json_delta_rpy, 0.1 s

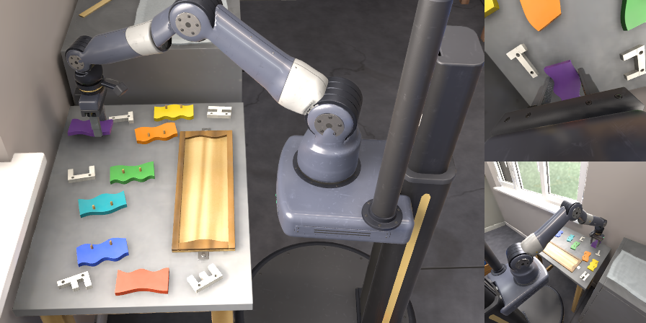R 660 -122 897, 0 1 -100, -8 100 1, 51. Base. Camera 174 1019 1921, 7 -71 -70, -100 -9 0

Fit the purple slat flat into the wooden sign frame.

{"arm": {"position": {"x": -15.3, "y": -0.5, "z": 4.2}, "rotation": {"roll": -0.1, "pitch": 0.2, "yaw": -9.1}, "grip": 0.38}}
